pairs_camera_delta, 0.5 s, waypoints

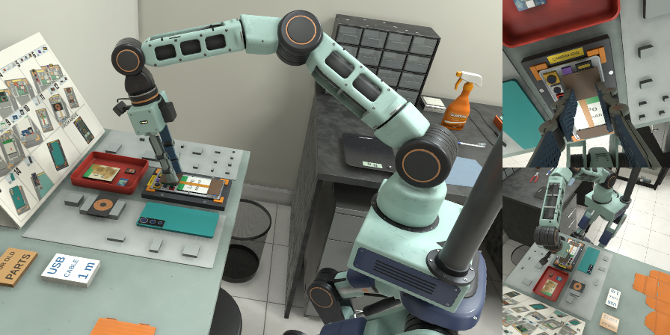R -187 5 1007, 23 83 51, 12 -54 83, 30. Base. Camera 1444, 11 -83 -55

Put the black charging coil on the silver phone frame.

position x=-26 y=-10 z=-36 rotation rx=+0.8 ry=-4.5 rz=+6.9 grip=+46 | base forward=+0 left=+0 turn_left=+0.0
